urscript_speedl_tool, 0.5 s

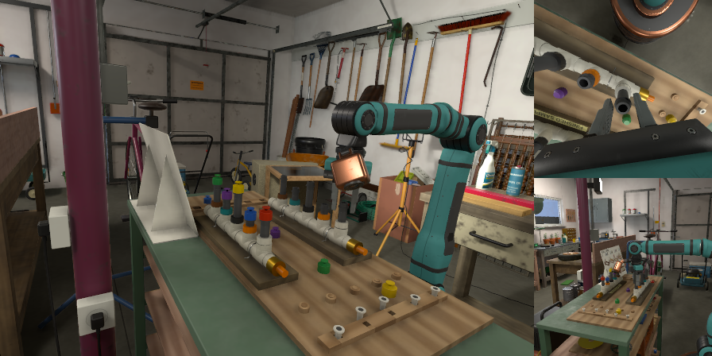R 211 239 777, 0 100 0, 94 0 -35, 36. Camera 376, 1 22 98, 100 -6 0

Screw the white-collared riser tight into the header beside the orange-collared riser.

speedl(in_tool([0.001, -0.001, 0.000, 0.00, 0.00, -2.04]), a=5)
rq_move(172)
